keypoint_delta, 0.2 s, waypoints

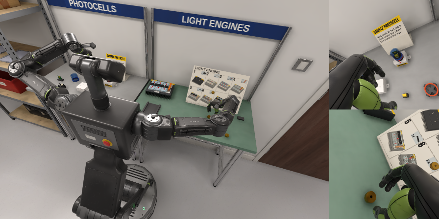R 394 817 809, 0 100 0, -43 0 90, 38, tips 15 21 124, 24 73 125, 6 73 125, -10 41 66, -22 39 59. L -456 536 925, 0 100 -1, 3 -1 -100, 36, tips 15 -12 124, 15 -82 125, 6 -43 74, -10 -40 66, -22 -39 59. Base. Camera 870, 4 70 71, 100 -5 0

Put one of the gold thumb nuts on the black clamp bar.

R492509497499500501499499501t500500500i500500500m500501500r500500500l500500500 L500500500500500495500500504i500500500m500500500r500500500l500500500 B500500500
